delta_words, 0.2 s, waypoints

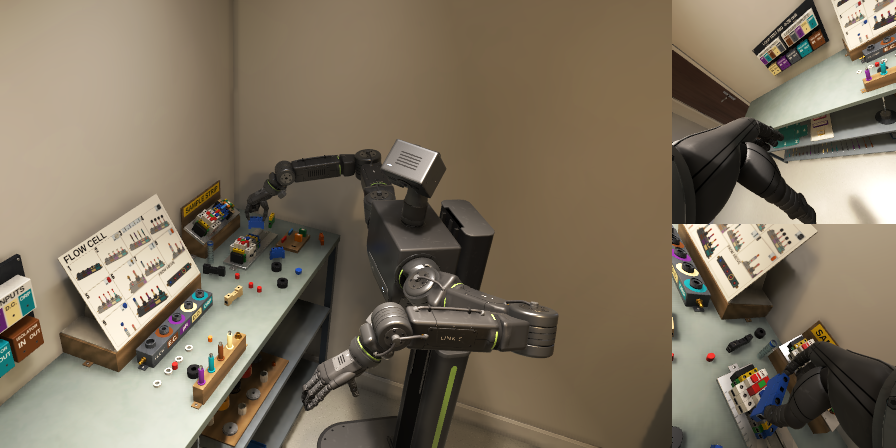R -204 1011 1778, 0 100 -1, -100 0 -7, 25, tips 12 14 104, 13 65 105, 6 38 53, -9 35 47, -18 35 43. L 60 842 798, 0 100 0, 98 0 21, 81, tips 13 10 103, 18 -89 104, 3 -90 105, -11 -90 102, -24 -88 86. Base. Camera 1193, 4 49 87, 100 -8 0

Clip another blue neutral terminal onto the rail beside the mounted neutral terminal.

R left 7 down 20 away 68 cw 16 close 15t502518497i502481496m500500499r500501499l500500500 B500500500
